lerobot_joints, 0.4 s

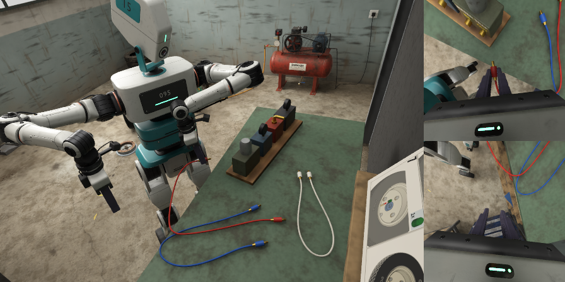R joints 129 64 -121 106 -72 90 -58, 420 -340 197, -1 2 -100, 100 10 -1, 34. L joints 104 12 -100 117 -83 89 -10, 321 44 119, 8 19 -98, 92 -40 0, 16. Torso joints 397. Base. Camera 1117 -284 853, -72 35 -60, 50 86 -11
{"right_j1.pos": 129.0, "right_j2.pos": 64.4, "right_j3.pos": -120.7, "right_j4.pos": 106.3, "right_j5.pos": -72.1, "right_j6.pos": 90.2, "right_j7.pos": -58.1, "right_grip.pos": 27, "left_j1.pos": 104.4, "left_j2.pos": 11.7, "left_j3.pos": -100.0, "left_j4.pos": 117.5, "left_j5.pos": -82.6, "left_j6.pos": 89.3, "left_j7.pos": -9.5, "left_grip.pos": 13, "t1.pos": 396.6, "forward.pos": 0.0, "left.pos": 0.0, "turn_left.pos": 0.0}

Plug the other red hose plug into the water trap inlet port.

{"right_j1.pos": 129.0, "right_j2.pos": 64.3, "right_j3.pos": -120.7, "right_j4.pos": 106.3, "right_j5.pos": -72.1, "right_j6.pos": 90.2, "right_j7.pos": -58.0, "right_grip.pos": 27, "left_j1.pos": 104.3, "left_j2.pos": 12.0, "left_j3.pos": -100.0, "left_j4.pos": 117.6, "left_j5.pos": -82.7, "left_j6.pos": 89.2, "left_j7.pos": -9.7, "left_grip.pos": 0, "t1.pos": 396.7, "forward.pos": 0.0, "left.pos": 0.0, "turn_left.pos": 0.9}
